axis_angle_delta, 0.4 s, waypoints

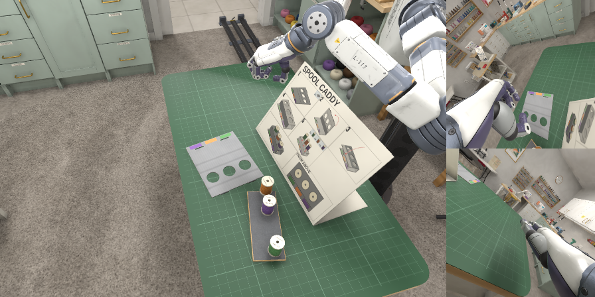R 455 -68 845, 38 14 -91, 77 51 40, 30, tips 56 104 74, 27 144 97, 4 153 102, -17 145 98, -40 122 85. L 425 458 1100, 0 0 -100, -100 0 0, 16, tips 17 -25 106, 17 -69 107, 6 -43 74, -10 -40 66, -21 -39 60. Base. Camera 291 1112 1593, 24 -60 -76, -93 -37 0

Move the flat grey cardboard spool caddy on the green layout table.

right position: -2.0 -2.8 -2.5; rotation: 0.12 0.60 -0.79 12.8; gripper: 3.0; thumb: 0.0 0.0 0.0; ring: 0.0 0.0 0.0
left position: 0.0 0.0 0.0; gripper: 1.6; thumb: 0.0 0.0 0.0; index: 0.0 0.0 0.0; middle: 0.0 0.0 0.0; ring: 0.0 0.0 0.0; little: -0.1 0.0 0.0
base: 0.0 0.0 0.0
